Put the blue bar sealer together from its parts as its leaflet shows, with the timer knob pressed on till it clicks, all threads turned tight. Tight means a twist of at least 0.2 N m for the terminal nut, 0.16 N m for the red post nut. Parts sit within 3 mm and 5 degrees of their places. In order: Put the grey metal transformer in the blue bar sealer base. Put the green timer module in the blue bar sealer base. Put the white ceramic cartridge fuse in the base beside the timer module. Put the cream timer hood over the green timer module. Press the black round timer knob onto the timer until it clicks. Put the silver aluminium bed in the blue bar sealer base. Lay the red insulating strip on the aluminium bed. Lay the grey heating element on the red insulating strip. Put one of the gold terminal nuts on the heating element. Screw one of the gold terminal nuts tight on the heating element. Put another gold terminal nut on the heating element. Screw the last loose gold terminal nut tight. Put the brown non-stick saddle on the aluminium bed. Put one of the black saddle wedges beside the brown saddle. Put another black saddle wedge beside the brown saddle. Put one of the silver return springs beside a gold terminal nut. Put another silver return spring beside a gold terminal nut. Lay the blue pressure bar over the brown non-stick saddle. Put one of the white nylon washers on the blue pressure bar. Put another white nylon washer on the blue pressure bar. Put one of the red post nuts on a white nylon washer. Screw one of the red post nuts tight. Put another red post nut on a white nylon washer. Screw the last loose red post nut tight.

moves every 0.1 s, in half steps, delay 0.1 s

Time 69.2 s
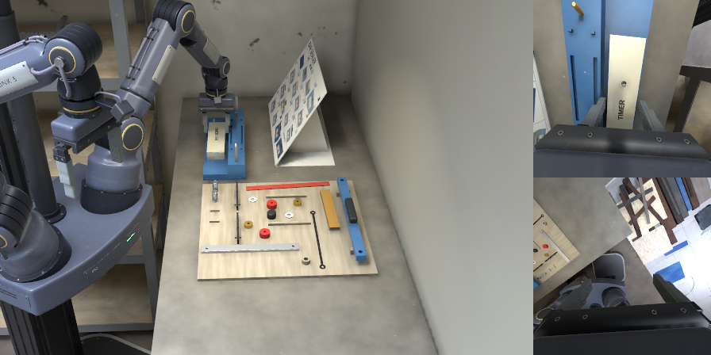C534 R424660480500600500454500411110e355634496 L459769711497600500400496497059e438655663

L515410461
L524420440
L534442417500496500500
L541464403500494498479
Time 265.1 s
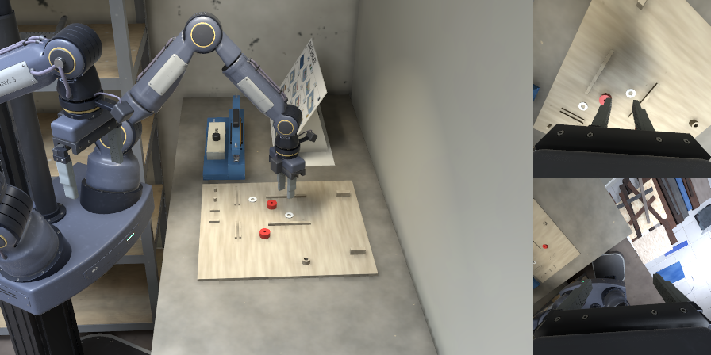C534 R424660480500600500454500411110e355633496 L514770618500600500551500414037e460654632

L505522486
hold
hold
hold
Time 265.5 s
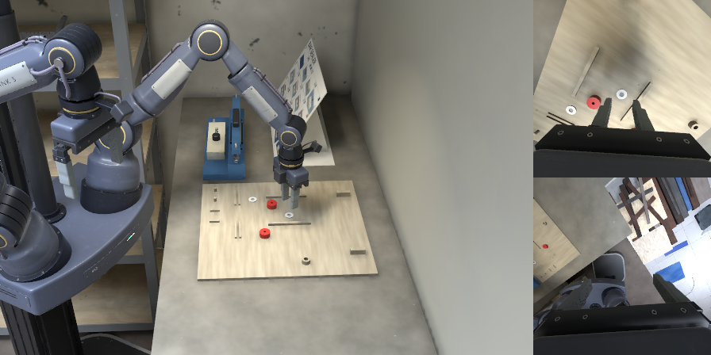C534 R424660480500600500454500411110e355633496 L516774615500600500550500413037e464657629

hold
L498500500
L498508500
L498524500
L498536502
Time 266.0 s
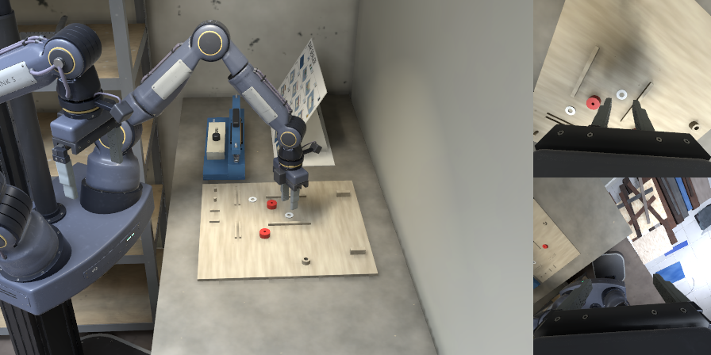C534 R424660480500600500454500411110e355633496 L516775615500600500550500413037e464658629

L498540502
L498536500
L498528500
L498518500
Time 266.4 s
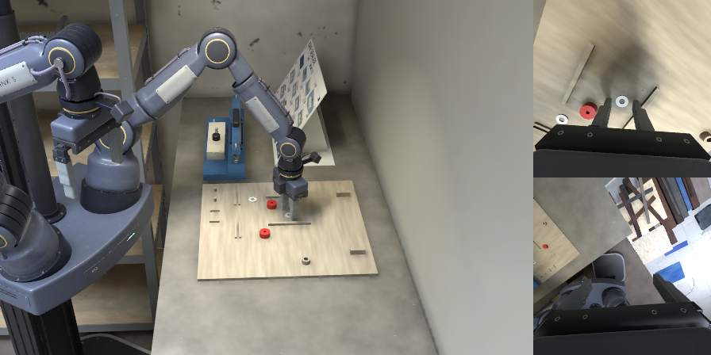C534 R424660480500600500454500411110e355633496 L516783615500600500550500413037e468662628

L498508500
hold
L500500500500500500478
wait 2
L498500500
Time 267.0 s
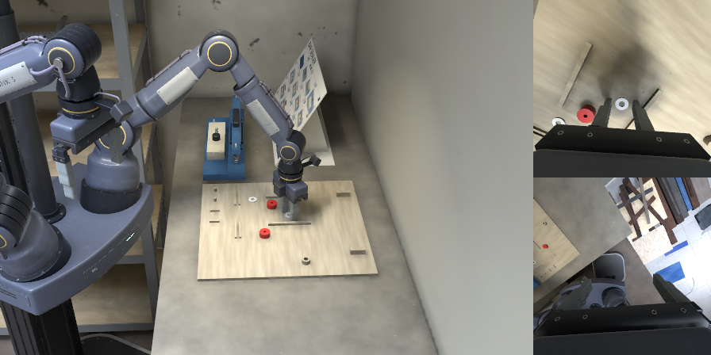C534 R424660480500600500454500411110e355633496 L516785615500600500550500413037e470664628

hold
hold
hold
hold
L497478510
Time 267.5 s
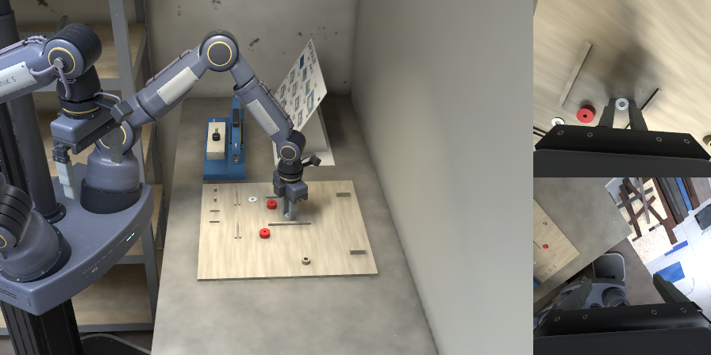C534 R424660480500600500454500411110e355633496 L516785615500600500550500413023e470664628

L496456524500502500500
L491452563500504498500
L485462599500508500500
L485470621500510500500
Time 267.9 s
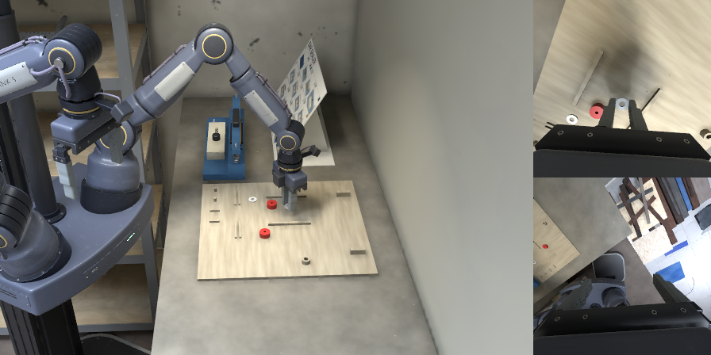C534 R424660480500600500454500411110e355633496 L515778621500600500549500413023e465660632

L485472627500512500500
L481472630500514500500
L477472628500516500500
L475472628500516500500
